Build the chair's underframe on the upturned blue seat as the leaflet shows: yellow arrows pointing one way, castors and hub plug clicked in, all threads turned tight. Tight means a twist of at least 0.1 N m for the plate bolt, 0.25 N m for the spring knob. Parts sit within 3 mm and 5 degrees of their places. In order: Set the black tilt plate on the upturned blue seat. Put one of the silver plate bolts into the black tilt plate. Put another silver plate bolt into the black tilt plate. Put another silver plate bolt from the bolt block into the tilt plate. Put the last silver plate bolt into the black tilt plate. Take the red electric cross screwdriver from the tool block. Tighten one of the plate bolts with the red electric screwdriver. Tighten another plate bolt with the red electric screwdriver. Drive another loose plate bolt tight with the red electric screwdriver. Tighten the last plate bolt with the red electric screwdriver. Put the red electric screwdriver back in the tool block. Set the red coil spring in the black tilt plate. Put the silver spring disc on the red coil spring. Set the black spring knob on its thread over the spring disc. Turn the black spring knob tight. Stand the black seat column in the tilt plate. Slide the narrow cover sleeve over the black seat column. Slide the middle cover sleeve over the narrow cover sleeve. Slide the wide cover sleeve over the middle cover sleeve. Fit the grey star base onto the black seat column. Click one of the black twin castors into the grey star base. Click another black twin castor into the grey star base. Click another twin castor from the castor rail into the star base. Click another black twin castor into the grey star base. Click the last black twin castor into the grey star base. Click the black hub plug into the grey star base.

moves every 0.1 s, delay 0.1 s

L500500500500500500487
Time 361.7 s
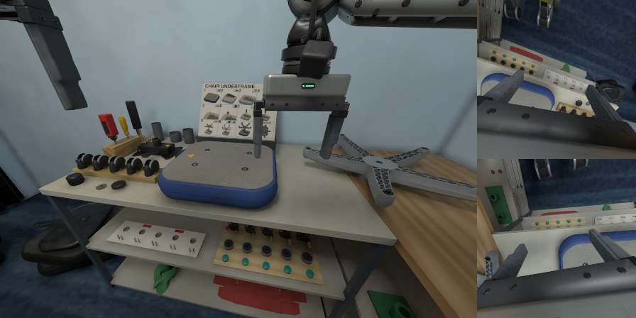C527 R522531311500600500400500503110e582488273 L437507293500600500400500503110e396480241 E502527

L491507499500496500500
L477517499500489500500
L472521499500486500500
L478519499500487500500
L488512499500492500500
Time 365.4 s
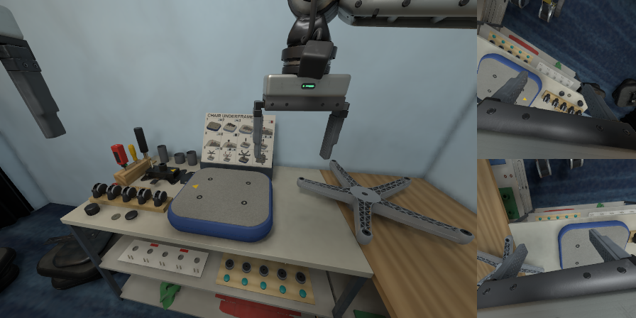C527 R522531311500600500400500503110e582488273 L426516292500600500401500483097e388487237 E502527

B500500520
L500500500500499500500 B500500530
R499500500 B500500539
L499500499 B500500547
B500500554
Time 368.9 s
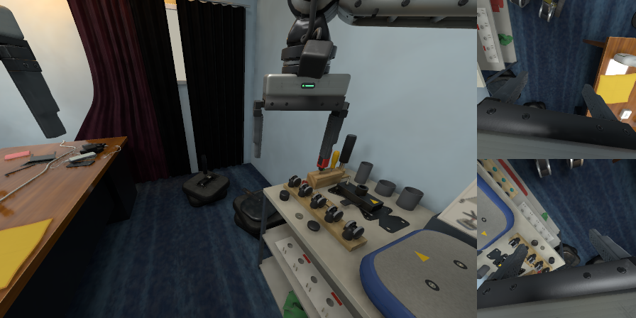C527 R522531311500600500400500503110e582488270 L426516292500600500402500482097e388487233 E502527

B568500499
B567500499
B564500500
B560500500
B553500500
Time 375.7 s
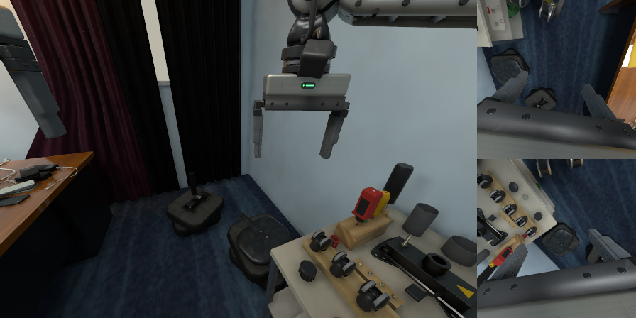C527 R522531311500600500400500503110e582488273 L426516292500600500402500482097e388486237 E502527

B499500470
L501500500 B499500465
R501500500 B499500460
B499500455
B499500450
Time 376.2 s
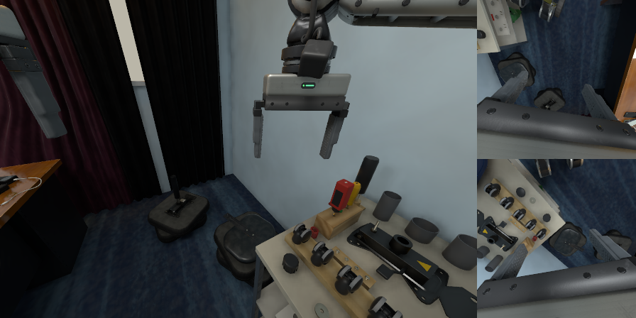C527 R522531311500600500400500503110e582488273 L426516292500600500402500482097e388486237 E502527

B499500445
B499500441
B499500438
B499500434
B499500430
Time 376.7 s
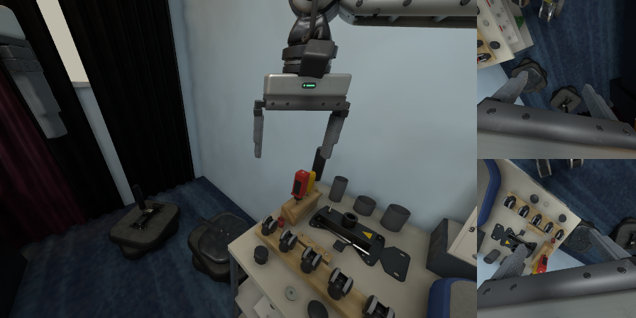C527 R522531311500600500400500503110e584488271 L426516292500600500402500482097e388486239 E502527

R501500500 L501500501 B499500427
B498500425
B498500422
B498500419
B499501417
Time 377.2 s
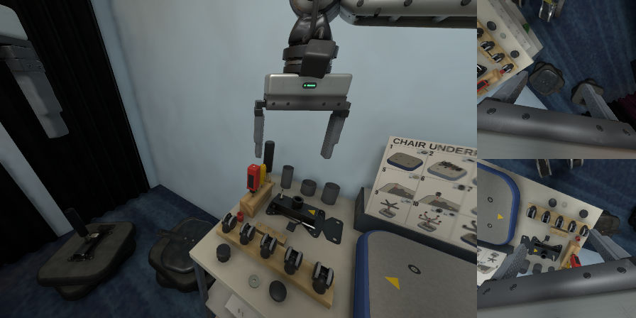C527 R522531311500600500400500503110e582488273 L426516293500600500402500482097e388486237 E502527

B499501416
B499500415
B498500414
B498500413
B498500413
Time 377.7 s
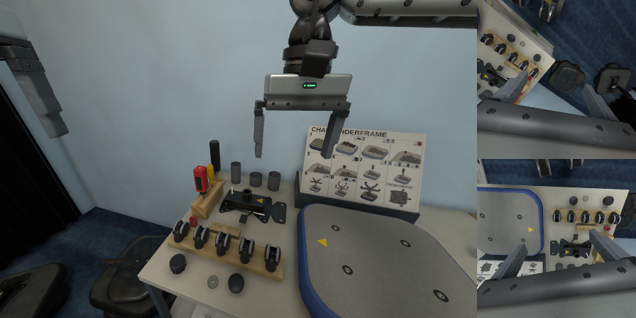C527 R522531311500600500400500503110e584488270 L426516293500600500402500482097e389486240 E502527

B499500413
B498500413
B498500414
B498500416
B499500418
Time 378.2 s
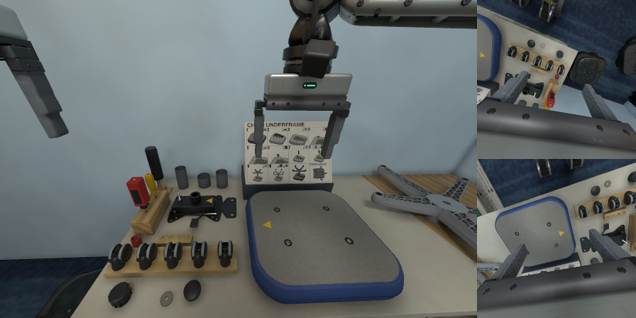C527 R522531311500600500400500503110e582488273 L426516293500600500402500482097e388486237 E502527

B499500419
B499500421
B498500424
B498500427
B499500430
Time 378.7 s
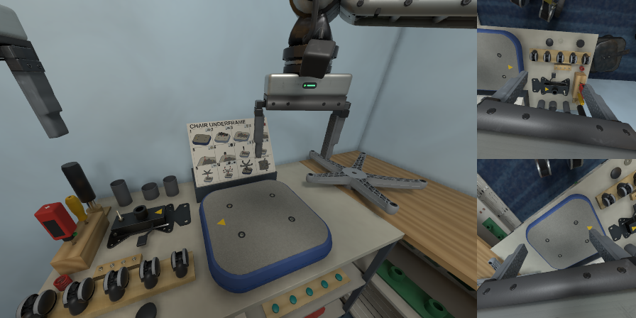C527 R522531311500600500400500503110e584488270 L426516293500600500402500482097e389486240 E502527

B499501433
L499500500 B499501437
B499500441
B499500446
R500500500 B499500450
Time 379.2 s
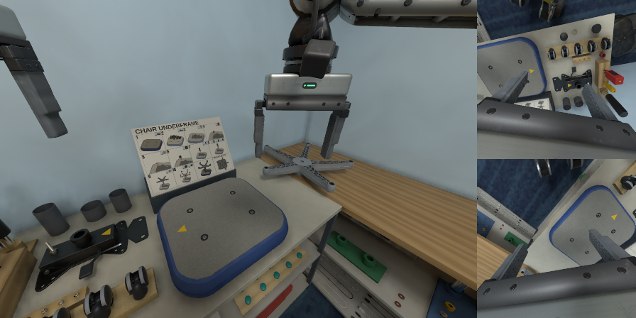C527 R522531311500600500400500503110e582488273 L426516293500600500402500482097e388486237 E502527

B499500454
B499500459
B499500465
R499500500 B499500470
B500500475
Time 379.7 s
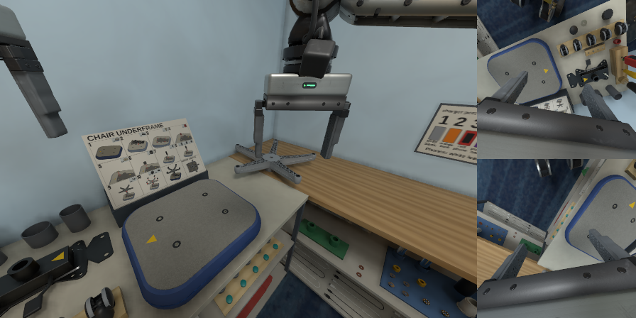C527 R522531310500600500400500503110e582488273 L426516293500600500402500482097e388486237 E502527

B500500480
B500500485
L499500499 B500500491
R499500500
hold
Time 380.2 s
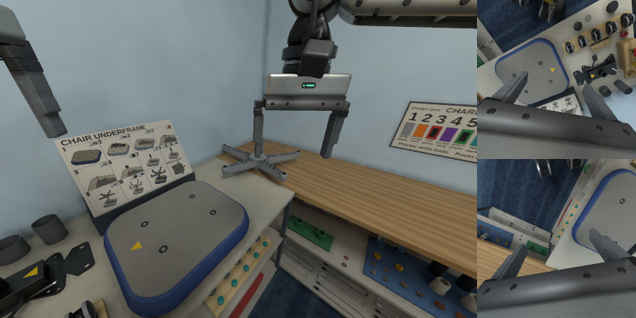C527 R522531311500600500400500503110e582488273 L426516292500600500402500482097e388486237 E502527

hold
hold
L482515507500491500500e493507497
L464530514500481500500e488513493
L456537516500477500500e485518493
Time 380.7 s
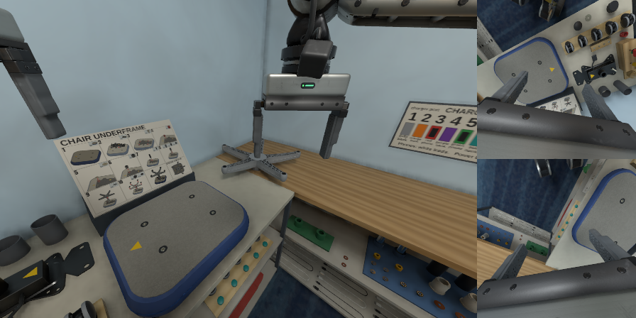C527 R521531311500600500400500503110e582488273 L423518293500600500403500478097e386488236 E502527

L457538514500476500500
L459539511500475500500
L459540510500474500500
L458540509500474501500
L458540507500474501500
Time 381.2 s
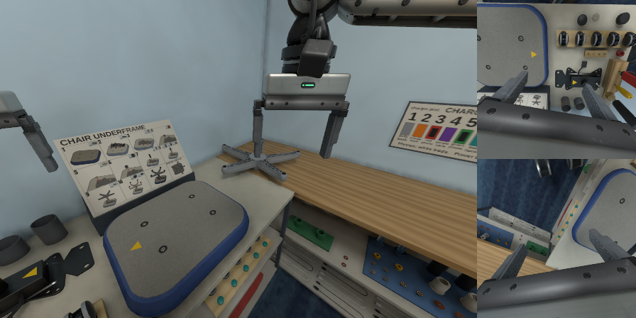C527 R521531311500600500400500503110e582488273 L400539300501600500422501437097e378500234 E502527

L459541505501473501500
L460541504501472500500
L460541503500472500500
L460542502500472501500
L460543501500472501500
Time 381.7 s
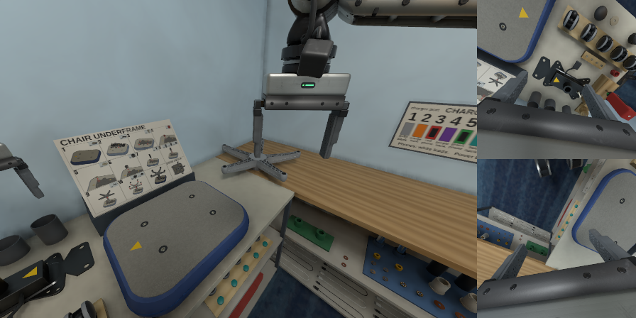C527 R521530311500600500400500503110e582488273 L378561303501600500463500407097e371515232 E502527

L460542499500471500500e496516499
L461542497500471500500e498509499
L462543495500471501500
L462543494500470501500
L462543492500470501500
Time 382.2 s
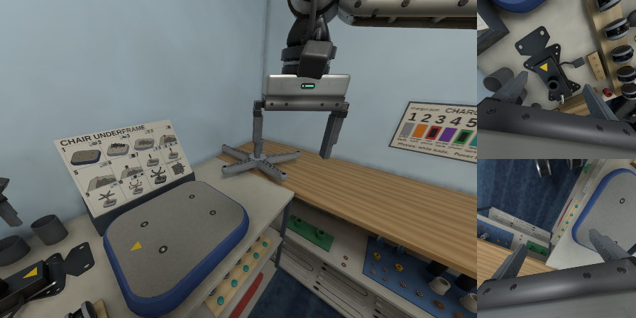C527 R521531311500600500400500503110e582488273 L357584302501600500516500401097e369524231 E502527

L464543490500470500500
L466541489500471500500
L471534490500475501500
L478526491500480501500
L487517493500487501500
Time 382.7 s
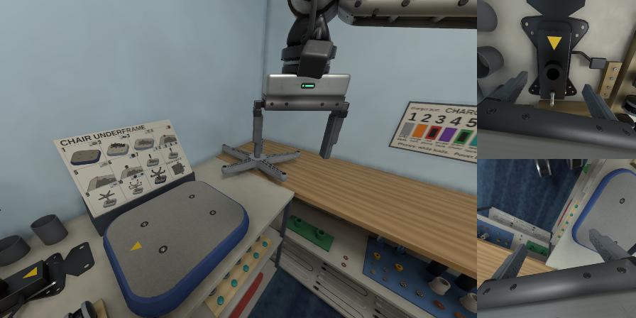C527 R522531311500600500400500503110e582488273 L339606297501600500565500424097e368535233 E502527

L493509496500493500500
L497503499500497500500
hold
hold
hold
hold
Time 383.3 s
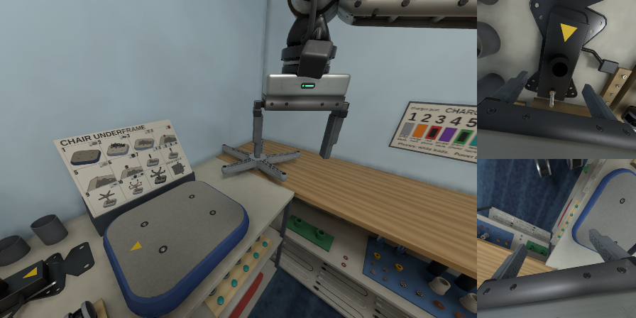C527 R521531311500600500400500503110e582488273 L334611295500600500575500434097e368538234 E502527

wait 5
Le500500500
Le500511497
Le501518495
hold
hold
L500499501
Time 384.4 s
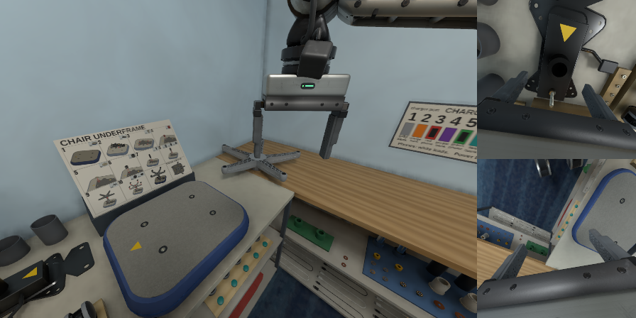C527 R521531311500600500400500503110e582488273 L335611295500600500574500433097e368543233 E502527

hold
hold
L501517500
L503533500
L503539501
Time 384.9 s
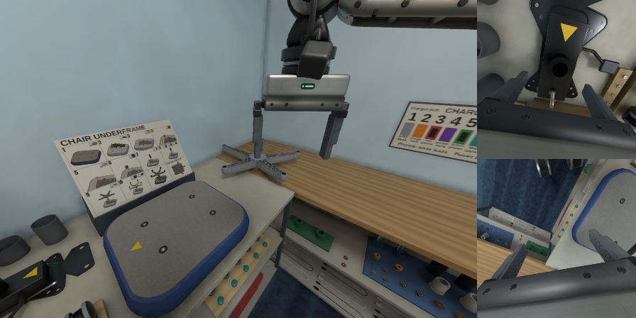C527 R521531311500600500400500503110e582488273 L334614295500600500575500433097e369545233 E502527

L501535501
L500527501
L500517500
L500508500
hold
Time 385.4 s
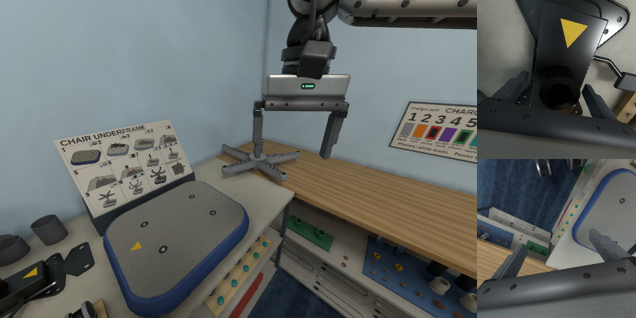C527 R522531311500600500400500503110e582488273 L335630295500600500575500433097e371557235 E502527

hold
L500500500500500500460
L500500500500500500460
L500500500500500500460
L500500500500500500490
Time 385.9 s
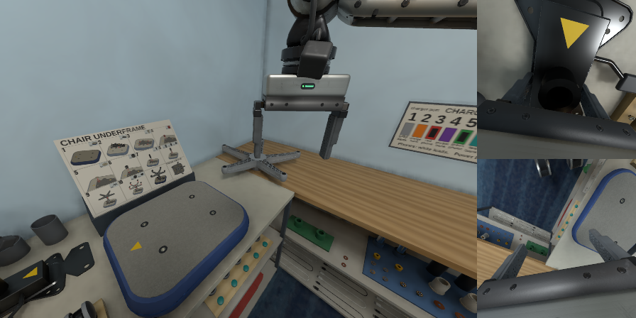C527 R521531311500600500400500503110e582488273 L335631295500600500575500433074e372557235 E502527

L500500500500500500490
L500500500500500500490
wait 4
L500488500
L499475500
L497456502
L496442506
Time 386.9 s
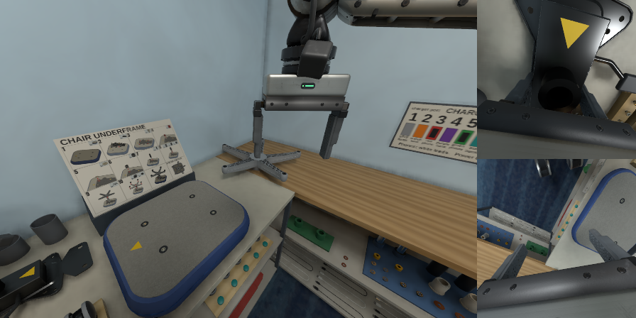C527 R522531311500600500400500503110e583488273 L336627294500600498575499433074e372555234 E502527

L495433508
L494434508
L494436508
L494440506
L495445506
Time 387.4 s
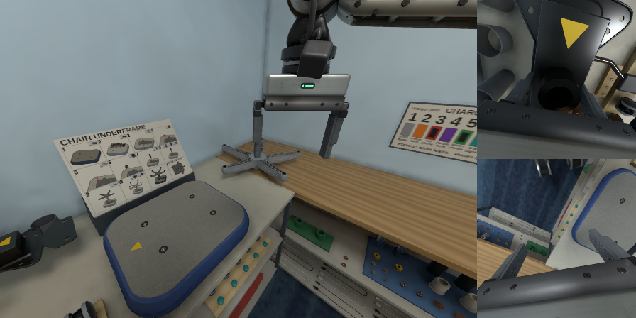C527 R522531311500600500400500503110e582488273 L333597298500600499574499433074e369543235 E502527

L495450506
L497454505
L497456505
L499465504
L501480502
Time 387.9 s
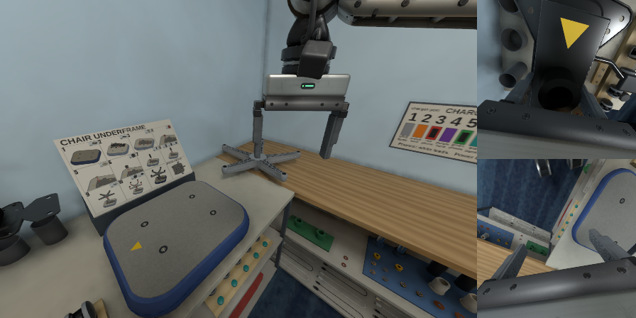C527 R522531311500600500400500503110e582488273 L330577300500600499575499433074e371544245 E502527

L502491500
L502494500501500500500
hold
hold
Le499495498
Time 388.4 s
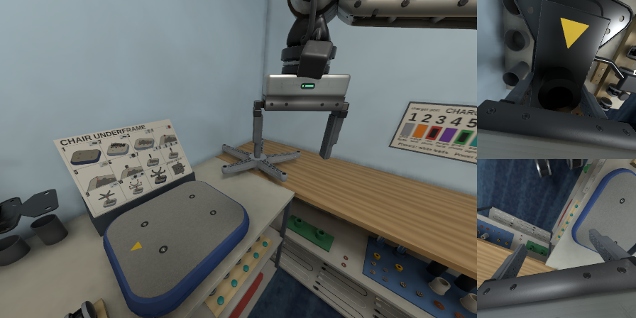C527 R522531311500600500400500503110e582488273 L330573301500600499575500434074e372543247 E502527

L502493499501500499500e498491496
Le498490494
Le497491493
Le498492494
Le498490494
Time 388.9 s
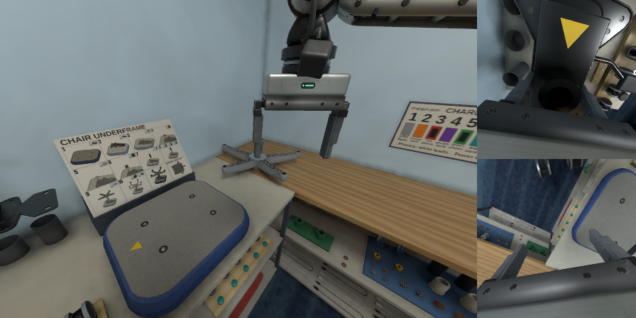C527 R522531311500600500400500503110e582488273 L330573301500600500575500434074e371540246 E502527

Le498488493
Le497485492
Le497483491
Le497481490
Le497479489
Le497477488
Le497475488
Le497473487
Le496471487
Le496471487
Le496471487
Le496471487
Le496471487
Le496471487
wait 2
L510481502
L518468505
L526463509502500500500e500491501
L536471513e497489496
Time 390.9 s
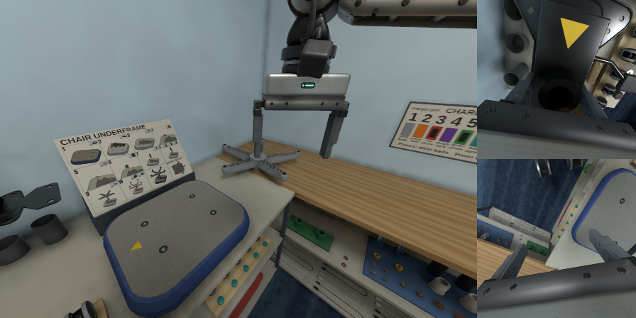C527 R522531311500600500400500503110e582488273 L334566302500600499575500434074e371540247 E502527

L546481517e498491496
L551488520e499496501
L552492521e501500507
L551495521e503502511
L551497521e505503515
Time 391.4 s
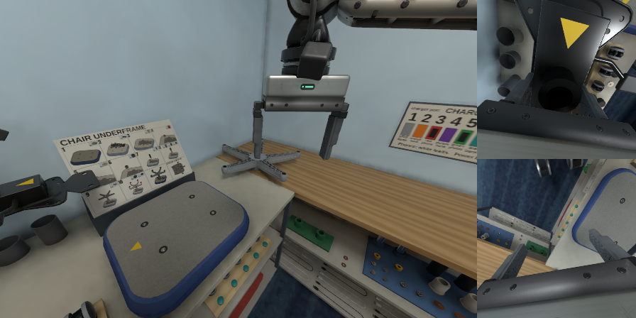C527 R522531311500600500400500503110e582488273 L358562312499600500575501434074e371537247 E502527

L551499522e506503518
L551501522
L550501523
L549503522e511502525
L549504522e512499525
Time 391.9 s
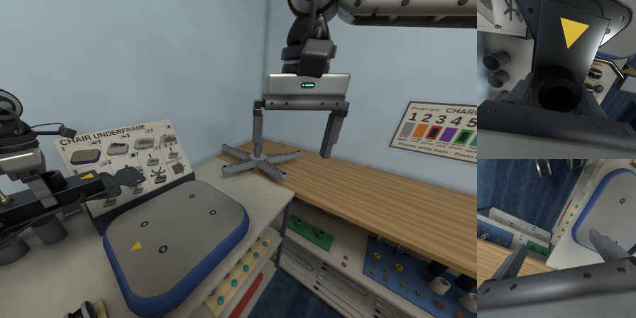C527 R522531311500600500400500503110e582488273 L381565322499600500575500434074e375539256 E502527

L548505522e513497524
L548506522e516499527
L547507522e519500529
L547508522
L546508522
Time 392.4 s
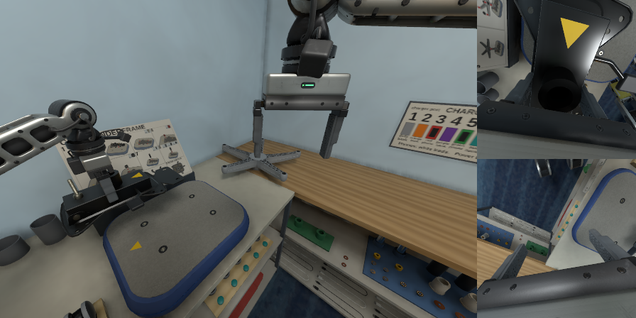C527 R522531311500600500400500503110e582488273 L409573336499600500575500434074e382539270 E502527

L546510521
L545512522
L544514522
L543515522
L542516521
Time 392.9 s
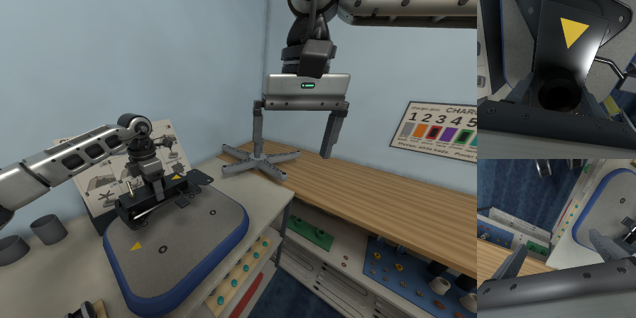C527 R522531311500600500400500503110e582488273 L433583348499600500575500434074e397543285 E502527

L539517520
L533518517
L525517513
L516515508501500499500
L509510505
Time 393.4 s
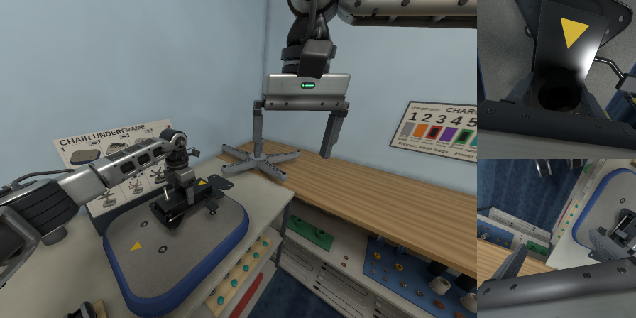C527 R521531311500600500400500503110e582488273 L450596357499600500575500434074e414547294 E502527

L504504502
L501499500
hold
hold
hold
hold
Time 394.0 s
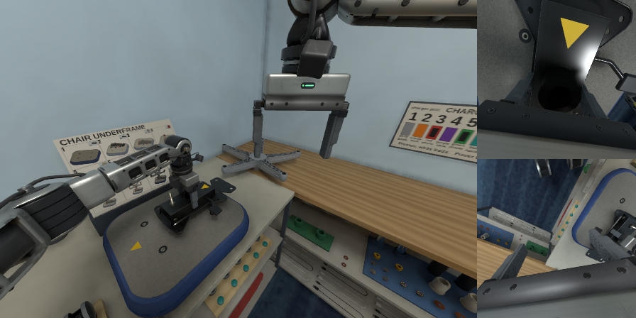C527 R522531311500600500400500503110e582488273 L452601358500600500575500434074e417550295 E502527

hold
L501491499
hold
L501491500
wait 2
L499493497
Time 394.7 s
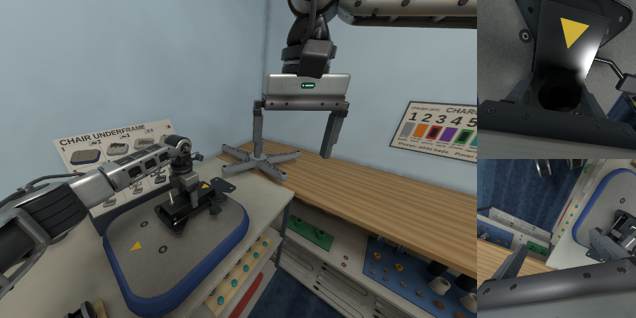C527 R522531311500600500400500503110e582488273 L452600358500600500575500434074e417549295 E502527

L490494488
L479496479501500499500
L475500476
L480504479500500499500
L490508488
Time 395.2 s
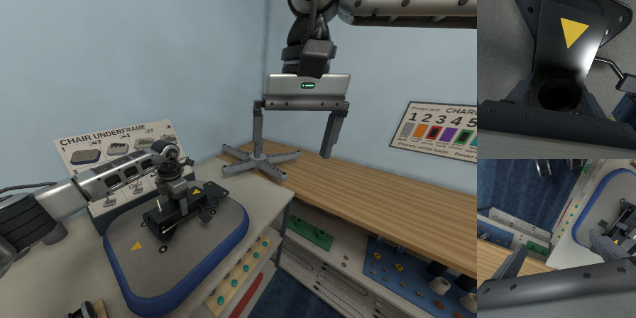C527 R522531311500600500400500503110e582488273 L444602350500600501575500434074e406551290 E502527

L497510496
L500505499
hold
hold
hold
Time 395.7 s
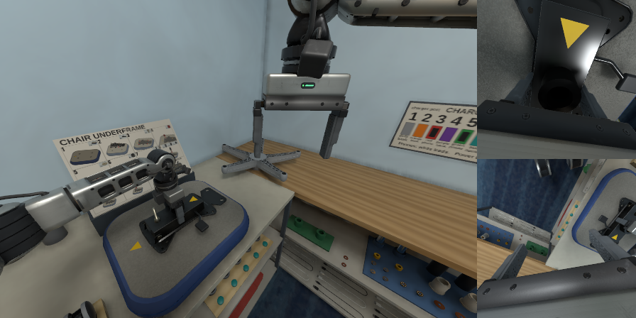C527 R522531311500600500400500503110e582488273 L442608348500600500575500434074e403554287 E502527

L500493501
L500495501
L501496500
L501496499
L501496500
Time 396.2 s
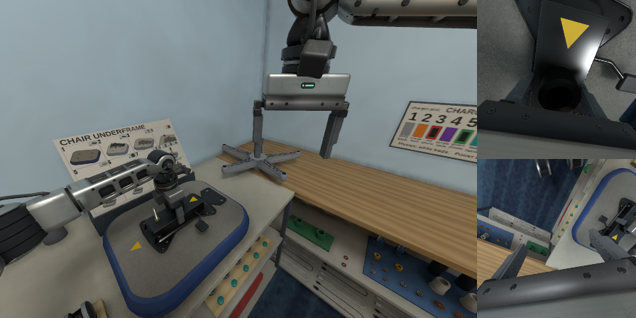C527 R522531311500600500400500503110e582488273 L442609348500600500575500434074e403554287 E502527

L500496500
L500496499
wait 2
L500500499500500500521
L500496499
L500487499
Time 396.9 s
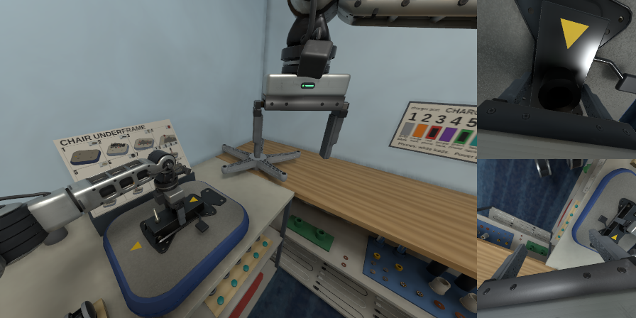C527 R521531311500600500400500503110e582488273 L442609349500600500575500434095e403555287 E502527

L500477499
L500464500
L498456499
L492454493
L484459486500500500460
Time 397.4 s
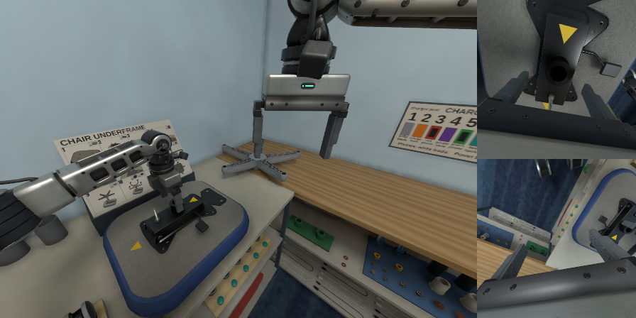C527 R521531311500600500400500503110e582488273 L441594348500600500575500434095e402548288 E502527

L471474474499499500460
L461492464498497501460
L456504459498496501469
L456509458498496501500
L456512458497495502500
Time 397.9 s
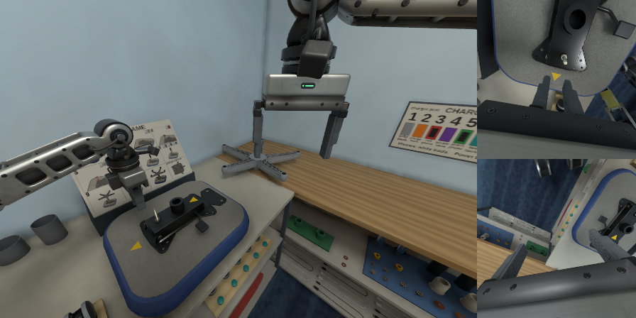C527 R521531311500600500400500503110e582488273 L423583331499600499578500437024e387544276 E502527

L457514458497494502500
L458515457496493502500
L459516457496493502500
L459517457496492503500
L460517457495491503500
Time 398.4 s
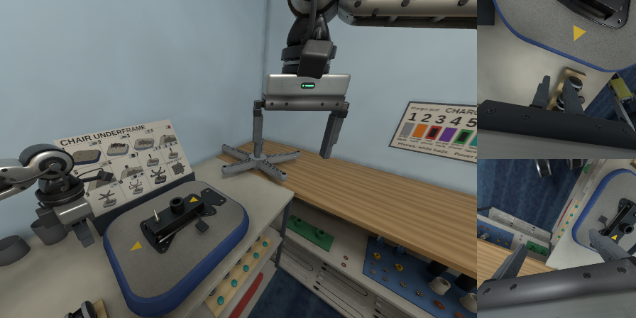C527 R521531311500600500400500503110e582488273 L400591309496600493585500447024e372542250 E502527

L461518456494490503500
L461519456494489503500
L461519456494489502500
L461519456494488502500
L462520456493487503500
